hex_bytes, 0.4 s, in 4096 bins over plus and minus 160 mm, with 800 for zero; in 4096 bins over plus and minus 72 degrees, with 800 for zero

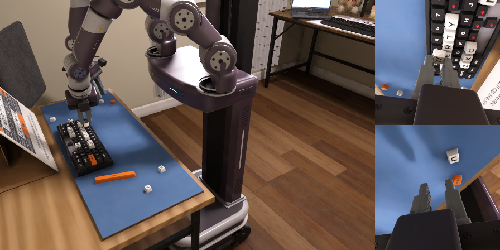R -367 572 1134, 27 96 -5, 24 -2 97, 25. L -364 559 917, -13 96 23, -91 -3 -40, 15. Base. Camera 1399, 0 54 84, 100 1 0

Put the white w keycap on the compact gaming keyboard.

89396787C8027F7775BC96C28B28D17FE801759E06800800800
